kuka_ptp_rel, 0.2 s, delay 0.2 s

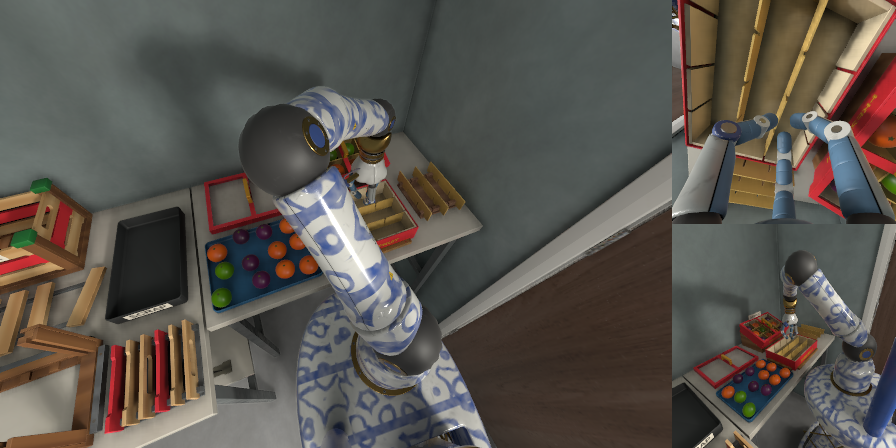R joints -44 38 -73 114 43 61 -45, 452 -82 96, 1 1 -100, 100 -8 1, 17, tips 0 -17 147, 14 8 147, -14 8 146. Torso joints 480. Base. Head -16 56. Camera 8 131 672, 54 -15 -83, -27 -96 0

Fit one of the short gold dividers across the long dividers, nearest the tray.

PTP_REL {A1 2.95, A2 2.06, A3 -0.70, A4 -1.33, A5 1.74, A6 1.48, A7 4.81}
GRIP(17.1)
